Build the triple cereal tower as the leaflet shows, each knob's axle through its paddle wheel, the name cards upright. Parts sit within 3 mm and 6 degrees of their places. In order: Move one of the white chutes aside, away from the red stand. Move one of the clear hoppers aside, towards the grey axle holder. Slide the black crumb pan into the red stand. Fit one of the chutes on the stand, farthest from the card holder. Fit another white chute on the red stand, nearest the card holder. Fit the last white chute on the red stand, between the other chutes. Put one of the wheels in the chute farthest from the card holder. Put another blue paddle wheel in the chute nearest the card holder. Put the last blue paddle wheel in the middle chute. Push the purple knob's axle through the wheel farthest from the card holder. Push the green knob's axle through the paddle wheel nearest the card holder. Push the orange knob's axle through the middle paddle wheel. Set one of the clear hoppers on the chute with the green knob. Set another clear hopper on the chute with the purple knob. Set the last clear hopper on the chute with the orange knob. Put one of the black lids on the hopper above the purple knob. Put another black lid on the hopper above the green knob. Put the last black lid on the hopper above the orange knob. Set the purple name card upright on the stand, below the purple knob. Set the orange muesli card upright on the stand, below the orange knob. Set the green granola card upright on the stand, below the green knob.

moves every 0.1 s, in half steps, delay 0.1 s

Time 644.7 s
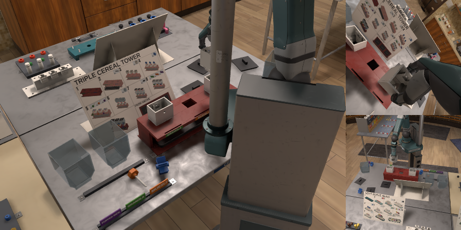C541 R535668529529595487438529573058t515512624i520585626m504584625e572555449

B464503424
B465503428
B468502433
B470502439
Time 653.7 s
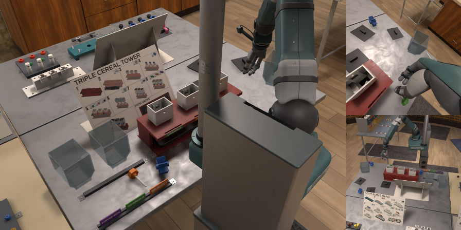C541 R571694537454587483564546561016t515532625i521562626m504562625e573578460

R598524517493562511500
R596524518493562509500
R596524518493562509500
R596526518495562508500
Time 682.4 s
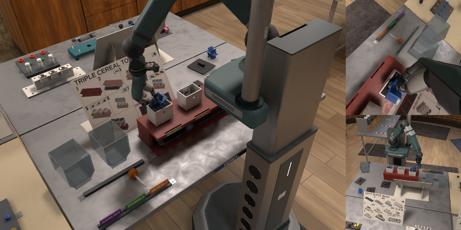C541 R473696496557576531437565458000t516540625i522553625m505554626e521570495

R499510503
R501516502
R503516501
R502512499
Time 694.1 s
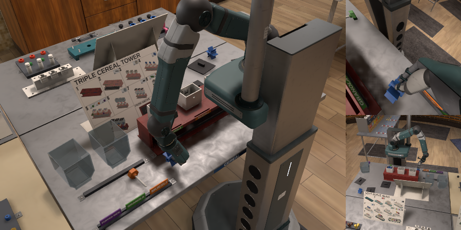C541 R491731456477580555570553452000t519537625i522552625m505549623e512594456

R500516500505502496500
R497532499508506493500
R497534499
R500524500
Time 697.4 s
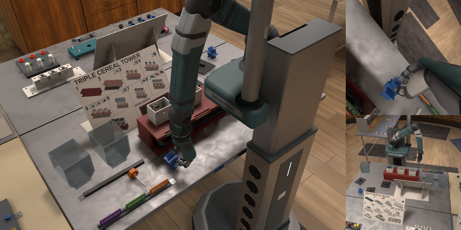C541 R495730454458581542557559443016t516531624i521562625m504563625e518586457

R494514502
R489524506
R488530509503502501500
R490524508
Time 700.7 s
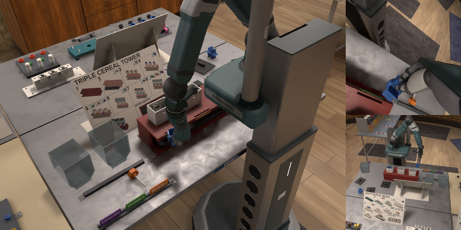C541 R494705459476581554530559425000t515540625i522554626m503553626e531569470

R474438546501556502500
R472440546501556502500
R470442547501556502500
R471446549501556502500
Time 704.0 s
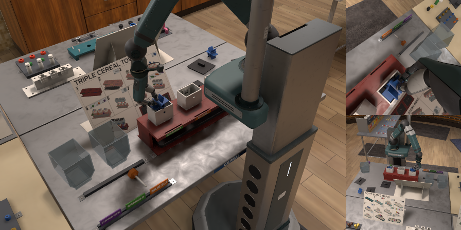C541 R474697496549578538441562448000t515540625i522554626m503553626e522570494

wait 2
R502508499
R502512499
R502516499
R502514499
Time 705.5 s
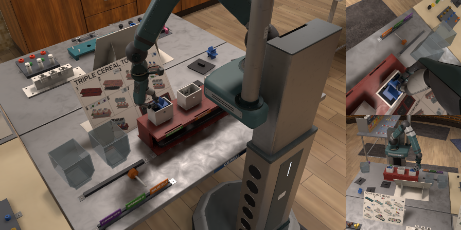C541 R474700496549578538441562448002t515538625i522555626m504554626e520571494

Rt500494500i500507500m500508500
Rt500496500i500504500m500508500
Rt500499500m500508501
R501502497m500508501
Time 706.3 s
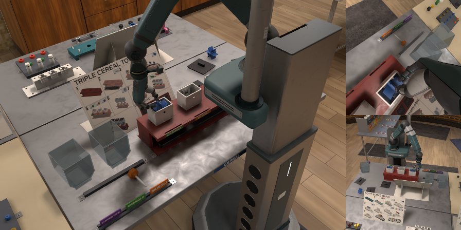C541 R473697495548578539442562447014t515533625i522561626m504565625e521570494

R501450497m500496500
R502450499
R502468499
R502488499m500499500
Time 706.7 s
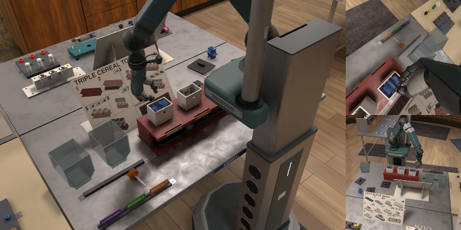C541 R473687495548579539442562447013t515533625i522561626m504561625e527566494

hold
hold
R507504512502512499500t500498500i499502500m500502500
R513506529503524501500
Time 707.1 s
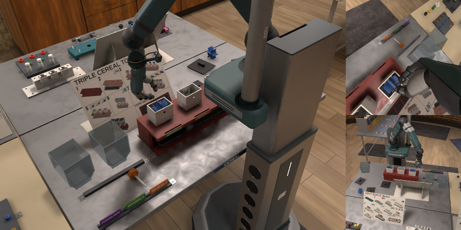C541 R473686495549578538442562448012t515533625i522561626m504560626e528566494

R521508546503540501500
R526510559504552499500
R531510565504560499500
R532510569504564500500
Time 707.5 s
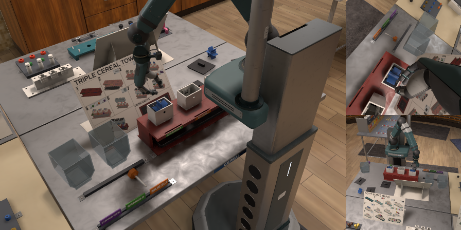C541 R477688505559578522429563468016t515531625i521562626m504562626e529565499

R534510570504566500500
R534510570504566500500
R534510569504566499500
R536512568504566499500
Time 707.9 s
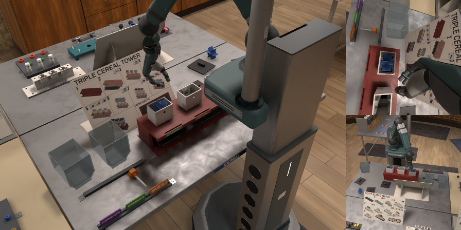C541 R484689518563578494422563505016t515531625i521563626m504562626e533564506

R536512568504566499500
R538512567504566499500
R536510568502564499500
R537510565502564499500
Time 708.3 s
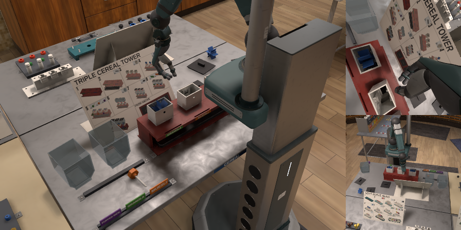C541 R491692532554577467434563541016t515531625i521563626m504562626e536563513

R537512565502566499500
R539512565503566501500
R539512565503566501500
R539512565502566499500
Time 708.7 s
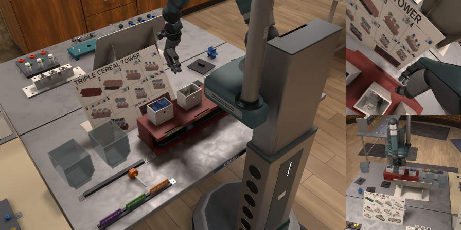C541 R497694545533578447460563567016t515531625i521563626m504562626e539563520

R539512565502566499500
R539512565502566499500
R541512564502564499500
R543514565502564499500
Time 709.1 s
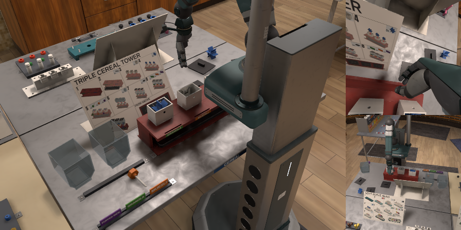C541 R504696559506578438496562578016t515531625i521563626m504562626e543564527

R544514567502566499500
R541514566502566499500
R542514568502566499500
R542514568502566499500
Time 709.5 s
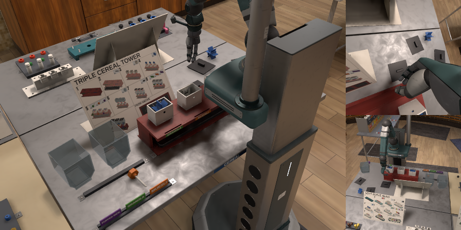C541 R512698573478579442532562572016t515531625i521563626m504562626e547566534

R543512570502566499500
R543512570502566499500
R543514570502566499500
R543516571502566499500
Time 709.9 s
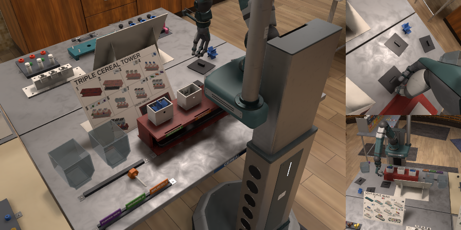C541 R519701588455580459562561549016t515531625i521563626m504562626e551568541

R542514574502566499500
R543514576502566499500
R545516575502566499500
R545518575502566499500
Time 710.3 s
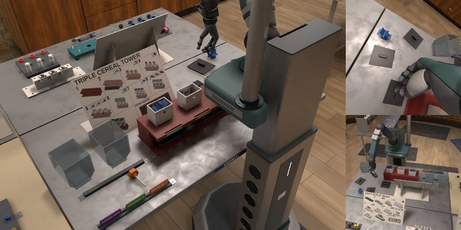C541 R528704605442580485579560516016t515531625i521563626m504562626e554573549

R544518578502568499500
R542518580502568499500
R543518582502566499500
R546518583502566499500
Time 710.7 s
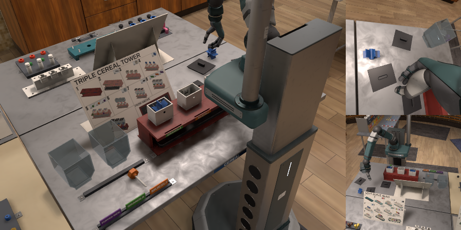C541 R537707623443581513578559478016t515531625i521563626m504562626e558579557

R544518584503566501500
R543518582503566501500
R538524575503558501500
R532532565503548501500
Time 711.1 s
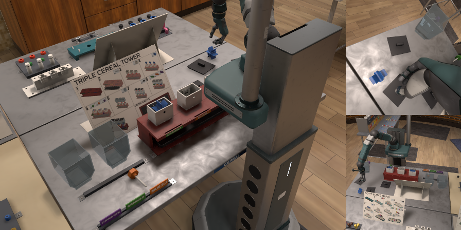C541 R546711641456581538561559446016t515531625i521563626m504562626e561589566

R522546543501532502500
R512552521501518502500
R504538505501508502500
hold
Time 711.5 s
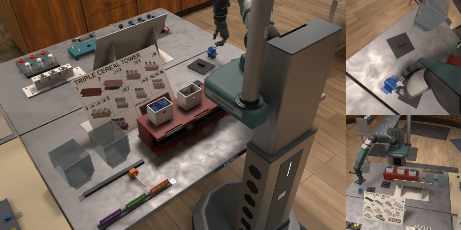C541 R550720650464581546549558435016t515531625i521563626m504562626e562600573

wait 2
R501500497
hold
R501512497
R499534498
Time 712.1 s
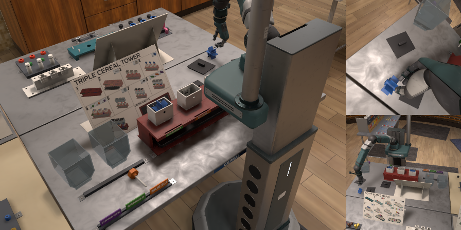C541 R550721650465581547548559435016t515531625i521563626m504562626e562601574

R498550501
R497552503
R497542503
R497532503
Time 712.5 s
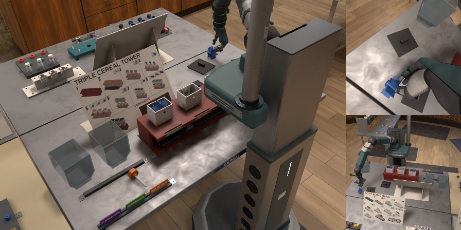C541 R550729651465581547548558435016t515531625i521563626m504562626e561607576

R495524504
R495520504
R495514504
hold
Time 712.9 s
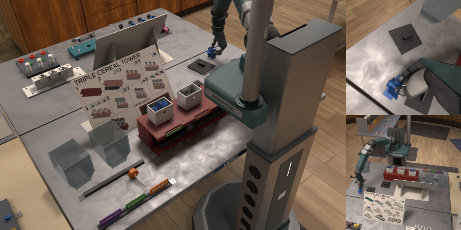C541 R548734652465581547548559435016t515531625i521563626m504562626e561613578

hold
hold
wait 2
Rt500507500i500494500m500494500
hold
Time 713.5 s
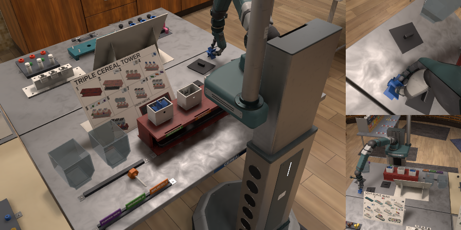C541 R548735653465581547548559435016t515531625i521563626m504562626e560614578

Rt500507500i500493500m500494500
Rt500507500i500493500m500494500
R501496497i500493500m500494500
R501476497t500504498i500497498m500499499
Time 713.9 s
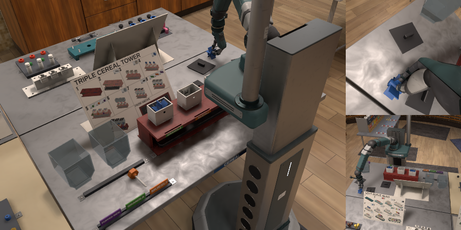C541 R548735653465581547548559435002t515539625i521555626m504555626e560614578

R500452496t501508496i500496497m500499498
R497434486501498502500t501513495i500494497m501498498
R491430476501494502500t501511496
R476438451499486503500
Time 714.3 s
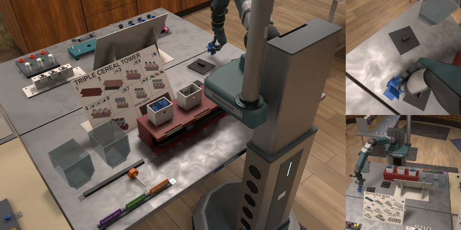C541 R548727652464581547549559435000t515540624i521554625m504555625e561607576

R463446428498478501500t501509497m500496498
R453454413498472501500
R452458409501470502500
R452462409499470503500
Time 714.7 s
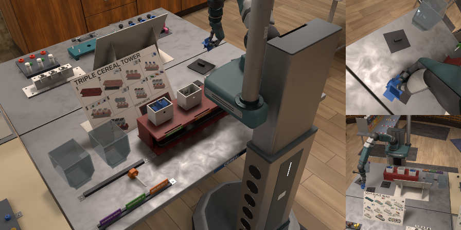C541 R541715639458581542557559443000t515541624i522554626m504555625e558592567

R454462410498470501500
R452462409498468501500
R452462409498466501500
R452462409498466501500
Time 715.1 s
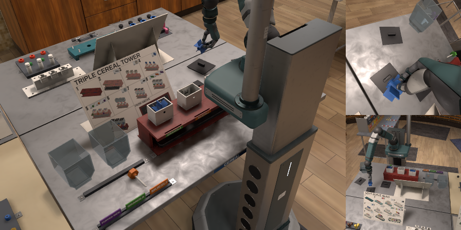C541 R530707621450580532568559456000t515541624i522554626m504555625e554579556

R452464411498464501500
R450464410498464501500
R450464410498462501500
R450464412500462500500
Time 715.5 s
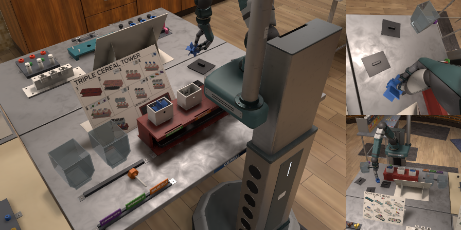C541 R519699602444581518576559474000t515541624i522554626m504555625e551570543

R453464413500460500500
R454466415500460500500
R453468417498460501500
R450470422500462500500
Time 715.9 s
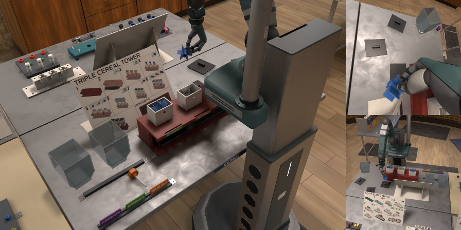C541 R509692584440580502580560495000t515541624i522554626m504555625e550563530

R450470427500462500500
R450472427500460500500
R448474429500460500500
R445476433500460500500
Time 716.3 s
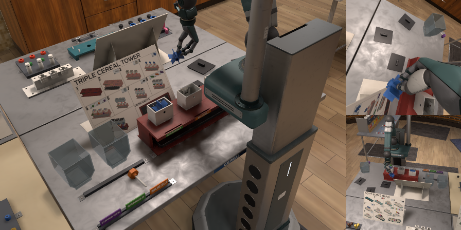C541 R499686568442580486578560517000t515541624i522554626m504555625e550560520

R442478434500462500500
R440478435500462500500
R438480435500460500500
R436480436500460500500t502509497i499493497
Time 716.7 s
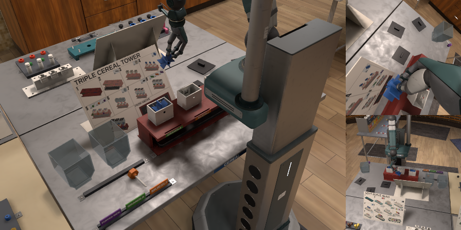C541 R487681554448580471571560537000t515541624i522554626m504555625e549558514

R436480436503462501500
R443484444503466501500
R453486453503472501500
R473492472502484499500
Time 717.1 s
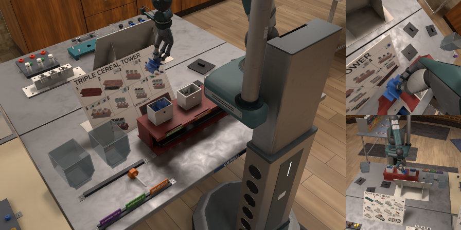C541 R475677541457580458558560555000t515541624i521554625m504555625e545559511

hold
R499500498
hold
B500500499
